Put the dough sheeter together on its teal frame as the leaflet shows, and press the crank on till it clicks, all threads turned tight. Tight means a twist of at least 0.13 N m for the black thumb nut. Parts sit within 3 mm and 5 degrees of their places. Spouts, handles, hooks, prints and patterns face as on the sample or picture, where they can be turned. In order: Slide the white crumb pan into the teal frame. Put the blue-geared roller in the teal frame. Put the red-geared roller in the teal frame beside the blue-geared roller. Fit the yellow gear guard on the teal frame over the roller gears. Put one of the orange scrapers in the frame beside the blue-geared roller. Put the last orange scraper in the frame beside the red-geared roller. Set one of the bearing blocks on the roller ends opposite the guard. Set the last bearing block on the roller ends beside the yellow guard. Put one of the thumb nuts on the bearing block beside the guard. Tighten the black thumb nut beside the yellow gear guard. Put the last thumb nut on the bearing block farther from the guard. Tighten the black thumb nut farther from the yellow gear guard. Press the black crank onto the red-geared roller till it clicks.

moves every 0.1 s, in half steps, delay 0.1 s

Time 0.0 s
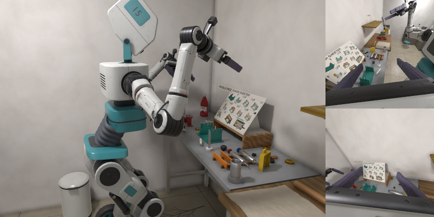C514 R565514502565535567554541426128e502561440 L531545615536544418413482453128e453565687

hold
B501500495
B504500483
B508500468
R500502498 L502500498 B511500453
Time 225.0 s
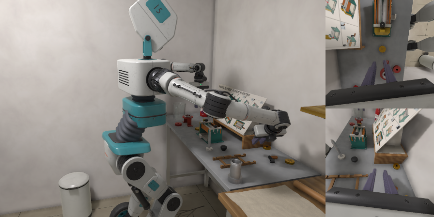C514 R616615525500565576600496504026e546550457 L558598644500600500409500459026e494531685

R551522428500504504500
R542520439
R530514457500502502500
R517508475
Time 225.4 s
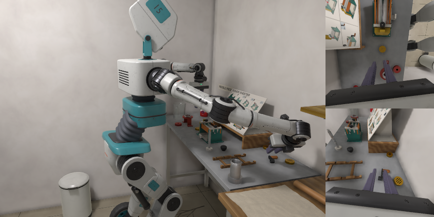C514 R627619509500564577600499501026e554557467 L558598644500600500409500459026e494531685

hold
R502502498
hold
hold
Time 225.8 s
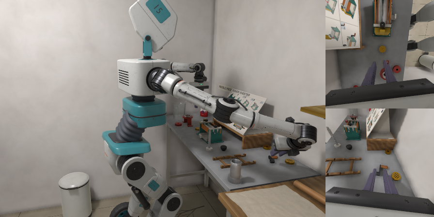C514 R629621506500564577600500500026e558558472 L558598644500600500409500459026e494531685

R502506508
R501514516
R501524526
R503530532500502500500
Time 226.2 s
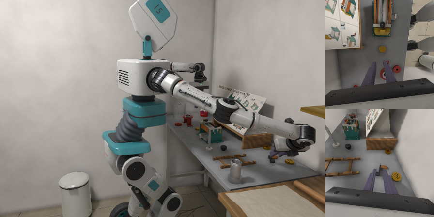C514 R629623508500564577600500500026e558559472 L558598644500600500409500459026e494531685

R503528532
R501524528
R501518524
R499516518
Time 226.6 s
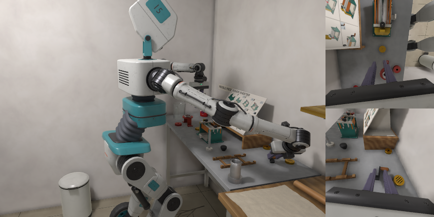C514 R629628515501564577600500499026e558562474 L558598644500600500409500459026e494531685

R500512512
R500506506
R500502502
hold
